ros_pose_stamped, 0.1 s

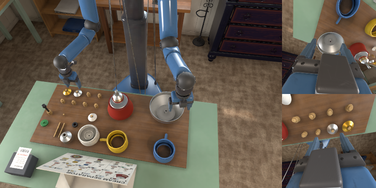R 395 -310 140, -1 1 -100, 0 -100 -1, 70. L 540 360 290, 0 0 -100, 24 -97 0, 83. Base. Camera 1067 293 1197, -53 -13 -84, -18 98 -4
right_pose: {position: {x: 0.3948, y: -0.3105, z: 0.1396}, orientation: {x: -1.000, y: 0.001, z: 0.003, w: 0.005}}
right_gripper: {position: 0.0698}
left_pose: {position: {x: 0.5405, y: 0.3604, z: 0.2899}, orientation: {x: 0.993, y: 0.122, z: 0.001, w: 0.002}}
left_gripper: {position: 0.0828}
base: {forward: 0.0000, left: 0.0000, turn_left: 0.000}

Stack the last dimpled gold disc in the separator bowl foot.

right_pose: {position: {x: 0.3884, y: -0.3515, z: 0.1082}, orientation: {x: -1.000, y: 0.001, z: 0.002, w: 0.001}}
left_pose: {position: {x: 0.5406, y: 0.3602, z: 0.2898}, orientation: {x: 0.993, y: 0.122, z: 0.001, w: 0.002}}
base: {forward: 0.0001, left: 0.0000, turn_left: 0.000}
